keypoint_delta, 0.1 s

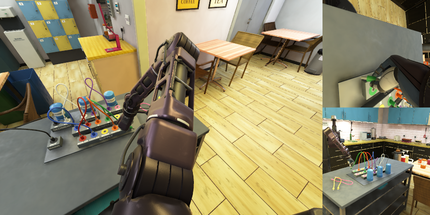R -169 520 434, -10 85 51, -51 39 -77, 3, tips 10 28 104, 15 48 105, 5 38 53, -8 35 47, -18 35 43. Base. Head -86 41. Camera 590, 0 66 75, 100 0 0

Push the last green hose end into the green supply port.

R506489501481497501482491509t504521492i502480491m500500500r500500500l501499501 B500500500
